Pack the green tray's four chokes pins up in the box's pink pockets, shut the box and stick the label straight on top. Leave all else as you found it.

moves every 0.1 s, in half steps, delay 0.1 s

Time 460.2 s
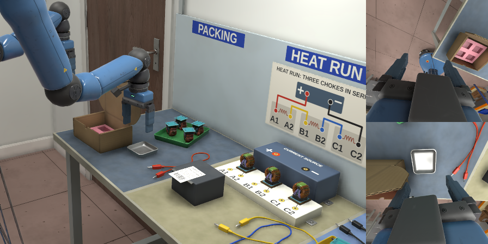C522 R468649610500600500578500437094e423595544 L390625678500600500578500437094e345592617

hold
R500500492
R500500482
R501500465
R501500449
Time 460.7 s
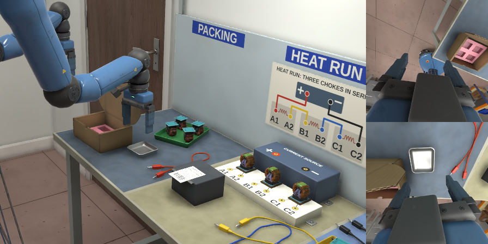C522 R468649606500600500578500437094e422596541 L390625678500600500578500437094e345592617

R501498440 L500498498
R501498436
R498500445
R498500464
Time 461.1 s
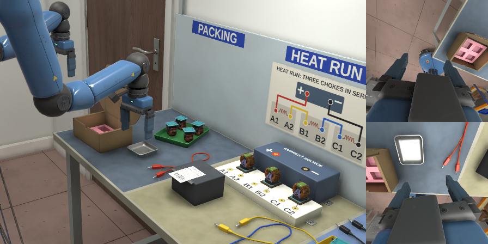C522 R468649593500600500578500437094e417599532 L390625677500600500578500437094e345592617

R500500480
hold
hold
hold
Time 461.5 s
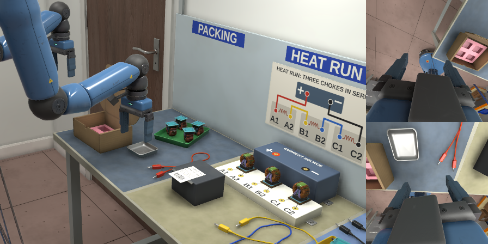C522 R468649590500600500578500437094e417600530 L390625678500600500578500437094e345592617

B502497502
B508491508
B515483515
B522475522
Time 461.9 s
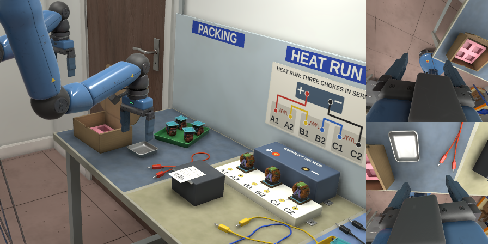C522 R471648593501600500579500439094e421600532 L390624678501600500579500439094e347592617

B527469527
B531465531
B531464531
B530465530
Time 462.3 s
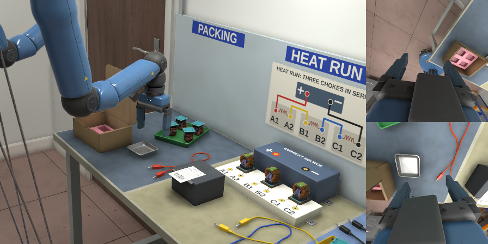C522 R486649605500600500584500446094e441600540 L398625683500600500584500446094e360592617

B527469528
B522475524
B516483517
B509490509
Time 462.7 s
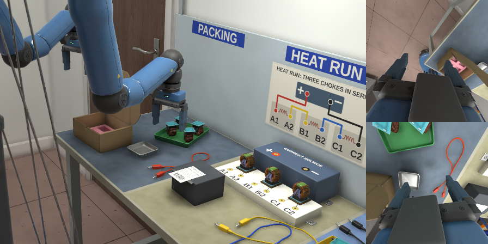C522 R496649616500600500588500453094e455600547 L403625687500600500588500453094e369592619

hold
hold
hold
hold
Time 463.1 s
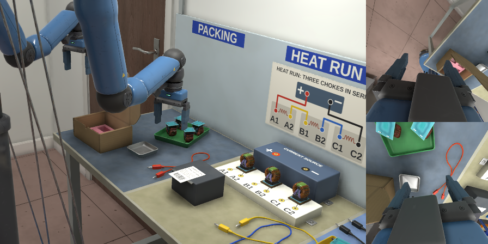C522 R495649616500600500588500453094e456600548 L402625687500600500588500453094e369592619

hold
hold
hold
hold
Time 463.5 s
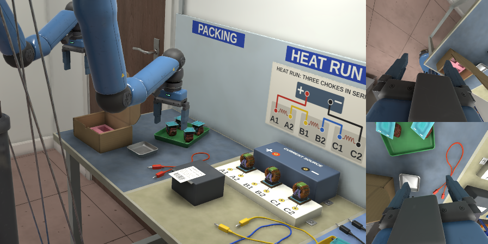C522 R496649617500600500588500453094e456600548 L403625687500600500588500453094e369592619

hold
hold
R507500513503512495460 L487506499506494499500
R518504527506524490500 L477514499511488495500
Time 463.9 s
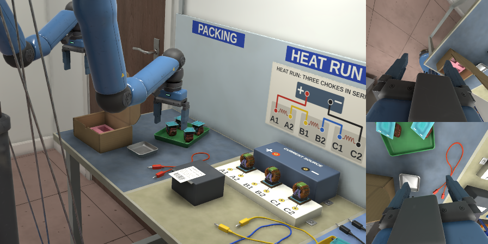C522 R496649617501600501587499450094e457600548 L401625687500600502589500455094e369592618

R528506543509538486500 L458524497521478493500
R534506554511548483500 L442530496529472492500
R537504557512552481500 L433532494530468489500
R539502557516554480500 L435530494528470490500
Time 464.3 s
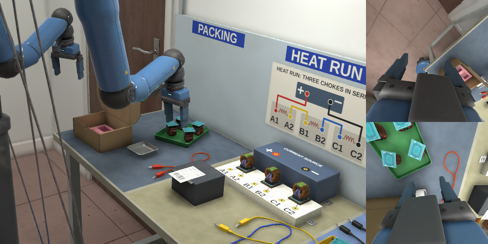C522 R504651628514599505565495424054e459598554 L390631686505598521596501473094e360599603

R539504557516554480500 L450522495523476493500
R539504555517552482500 L468514495516484497500
R532504544515542484500 L485506499508492498500
R523502532512530489500
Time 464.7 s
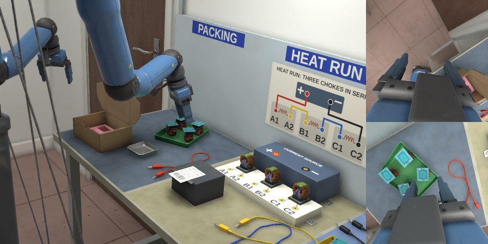C522 R512652640530595508531498405054e461595562 L382635685505594534599500486094e355601593

R512500516507516494500
hold
hold
hold
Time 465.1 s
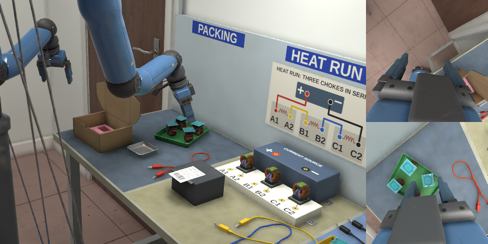C522 R513652642533594509524501403054e461594564 L382635686505594534599500486094e355601593

hold
hold
R500510502
R502522502
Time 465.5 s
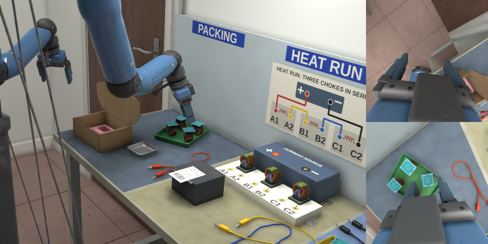C522 R513652642533594509525501403054e461594564 L382635686505594534599500486094e355601593

R502532500498502498500
R502538500
R502536502
R502530500
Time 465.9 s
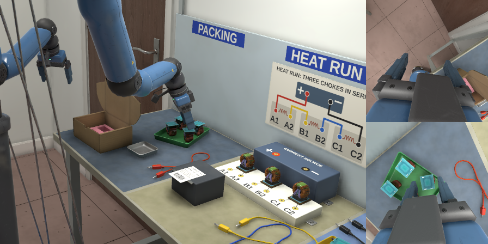C522 R514660642534594508524499403054e462593565 L382635686505594534599500486094e355601593

R500524498
R500520498
R500512500 L500500498
hold
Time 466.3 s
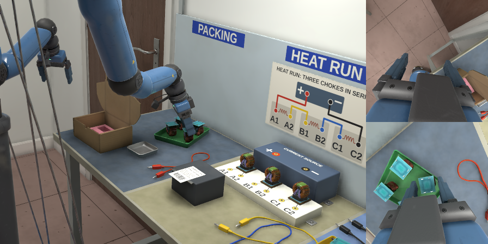C522 R514665642534594508524499403054e462593566 L382635686505594534599500486094e355601593

hold
R500498500500500500494
hold
hold
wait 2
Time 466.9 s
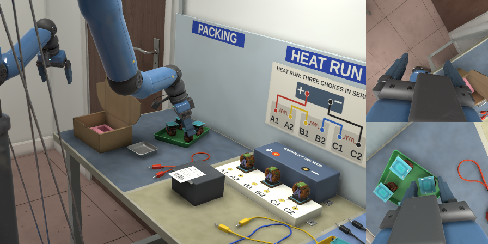C522 R514665642534594508524499403048e462593566 L382635685505594534599500486094e355601593

R500500498500500500494
hold
R500500500500500500494
hold
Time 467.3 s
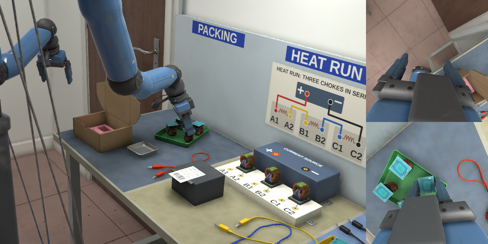C522 R514665642534594508524499403038e462593566 L382635685505594534599500486094e355601593

R500500500500500500494
hold
hold
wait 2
R500484500
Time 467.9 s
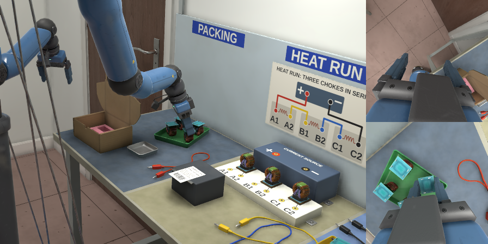C522 R514665642534594508524499403038e462593566 L382635685505594534599500486094e355601593

R498468498
R493450497
R486436491500498502500
R471426482500494500500
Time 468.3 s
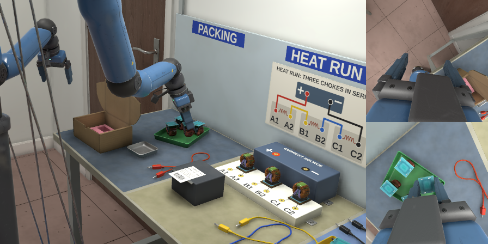C522 R512655641533594508524500403038e461595563 L382635686505594534599500486094e355601593

R455424471500492498500
R445422465501490496500
R441420464503490495500
R439424462503490495500
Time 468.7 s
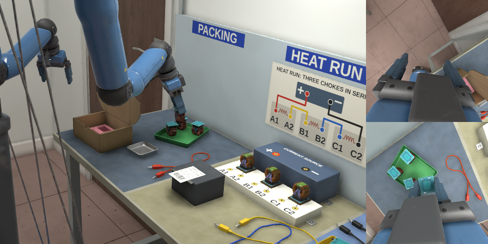C522 R501637634535593512531501405038e454599553 L382635685505594534599500486094e355601593

R436428461503488493500
R434434461503488493500
R428438462503488493500
R423442464503488493500
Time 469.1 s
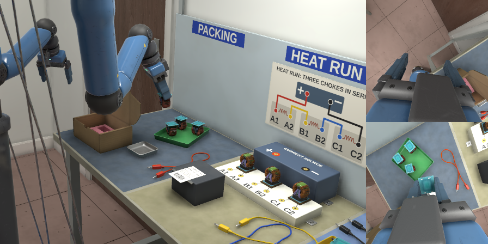C522 R486622626538591518540501408038e449601543 L382635685505594534599500486094e355601593

R416452469501486496500
R409466477502484498500
R405482488502484500500
R407506504498486502500
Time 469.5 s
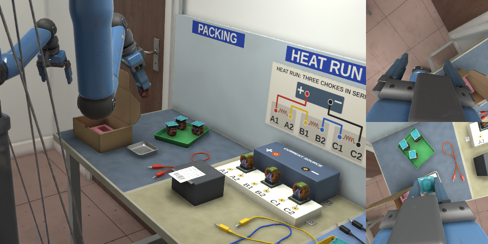C522 R467615620538589524550502413038e446602537 L382635685505594534599500486094e355601593

R410528520497486505500
R418546536495486505500
R426558547495488505500
R436566555495490507500
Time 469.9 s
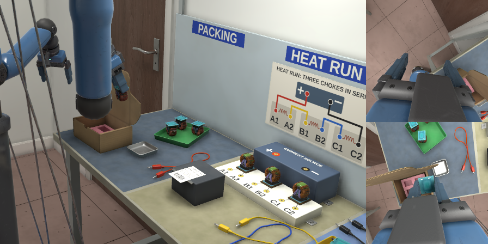C522 R449624627533591524558500418038e444602541 L382635685505594534599500486094e355601593

R443570559495492507500
R452572562495492505500
R457570565497492505500
R462564561499494504500
